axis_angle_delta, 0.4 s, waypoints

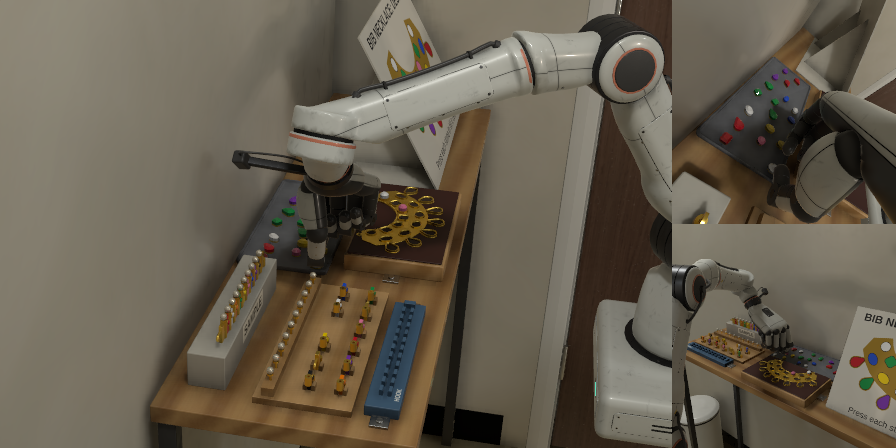R 617 131 872, 0 -2 -100, 3 -100 2, 6, tips 24 47 155, 25 87 156, 9 62 105, -14 57 93, -30 55 85. Base. Camera 338 1573 1685, 16 -87 -46, -98 -19 4

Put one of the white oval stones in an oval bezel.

position: 0.1 0.6 -1.2; rotation: 0.47 -0.18 -0.87 1.0; gripper: 0.6; thumb: 0.0 -0.1 0.0; index: 0.0 0.0 0.0; middle: 0.0 0.0 0.0; ring: 0.0 0.0 -0.1; little: 0.0 0.0 0.0
base: 0.0 0.0 0.0
